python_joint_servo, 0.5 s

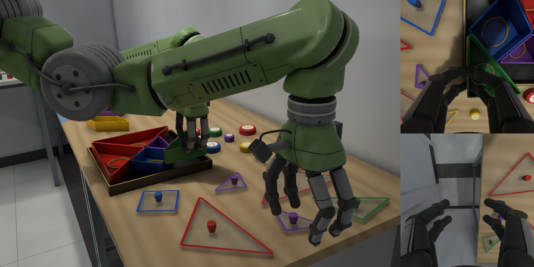R joints 38 -11 58 59 130 135 2, 411 -454 135, 0 0 -100, 0 100 0, 64, tips 18 -40 147, 18 40 147, -18 40 147, -18 -40 147. L joints -30 8 14 83 127 136 68, 446 -4 75, -2 5 -100, 1 100 5, 0, tips 18 7 146, 18 -5 146, -18 -5 145, -18 7 146. Torso joints 806. Base. Camera 89 -788 444, 41 84 -36, 89 -45 -5
right.servo_j([0.661, -0.199, 1.012, 1.037, 2.268, 2.348, 0.037])
right.gripper.move(0.064)
right.move_thumb(0.018, -0.040, 0.147)
right.move_index(0.018, 0.040, 0.147)
right.move_middle(-0.018, 0.040, 0.147)
right.move_ring(-0.018, -0.040, 0.147)
left.servo_j([-0.522, 0.145, 0.241, 1.441, 2.217, 2.374, 1.183])
left.gripper.move(0.000)
left.move_thumb(0.018, 0.007, 0.146)
left.move_index(0.018, -0.005, 0.146)
left.move_middle(-0.018, -0.005, 0.145)
left.move_ring(-0.018, 0.007, 0.146)
torso.move(0.806)
base.move(0.000, 0.000, 0.000)

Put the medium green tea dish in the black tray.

right.gripper.move(0.065)
left.servo_j([-0.537, 0.184, 0.169, 1.380, 2.284, 2.244, 1.283])
left.move_thumb(0.018, -0.015, 0.133)
left.move_index(0.018, 0.027, 0.124)
left.move_middle(-0.018, 0.026, 0.124)
left.move_ring(-0.018, -0.027, 0.123)
